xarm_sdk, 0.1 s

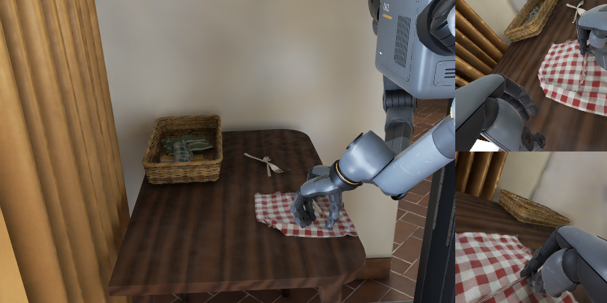R 311 -26 22, 42 -13 -90, 57 -73 37, 0, tips 11 46 121, 23 46 123, 6 45 63, -14 42 56. L 331 195 94, -1 -1 -100, -76 65 0, 28, tips 17 -24 124, 26 -69 124, 6 -69 124, -15 -70 121. Base. Camera 538 1063 648, -1 -92 -40, -100 3 -4
right.set_servo_cartesian([311.0, -25.5, 22.4, 157.3, -13.6, 43.9])
right.set_gripper_position(0)
right.move_thumb(10.8, 45.8, 121.2)
right.move_index(23.4, 46.2, 123.4)
right.move_middle(5.6, 44.7, 63.3)
right.move_ring(-13.5, 42.5, 56.4)
left.set_servo_cartesian([330.6, 195.1, 93.8, 179.9, -0.6, -130.4])
left.set_gripper_position(252)
left.move_thumb(16.8, -24.1, 123.8)
left.move_index(25.5, -69.1, 124.4)
left.move_middle(5.6, -68.9, 124.1)
left.move_ring(-14.6, -70.0, 121.0)
base.move(0.0, 0.0, 0.0)

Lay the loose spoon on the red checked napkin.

right.set_servo_cartesian([311.0, -25.5, 22.5, 157.3, -13.6, 43.9])
right.move_thumb(13.8, 39.8, 121.6)
right.move_index(23.9, 56.3, 124.0)
right.move_middle(5.6, 43.7, 64.7)
right.move_ring(-13.5, 42.0, 58.4)
left.set_servo_cartesian([330.5, 195.1, 93.8, 179.9, -0.6, -130.4])
left.set_gripper_position(250)
left.move_thumb(16.7, -24.3, 123.0)
left.move_index(25.3, -69.7, 124.2)
left.move_middle(5.6, -69.2, 124.1)
left.move_ring(-15.0, -69.9, 121.0)
